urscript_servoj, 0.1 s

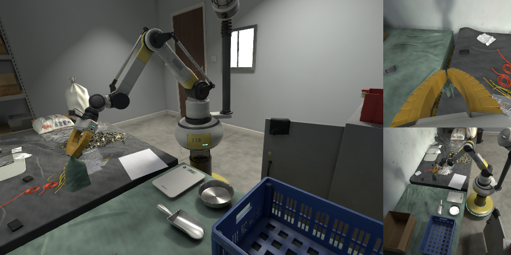R joints 55 42 140 29 54 -43, 525 -535 216, 66 -26 -71, -37 -93 0, 2. Torso joints 27. Camera 1204 13 565, -94 -5 -34, -3 100 -6
servoj([0.9649, 0.7268, 2.4507, 0.5083, 0.9415, -0.7546])
rq_move(250)
set_torso([0.027])

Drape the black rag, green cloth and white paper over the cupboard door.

rq_move(242)
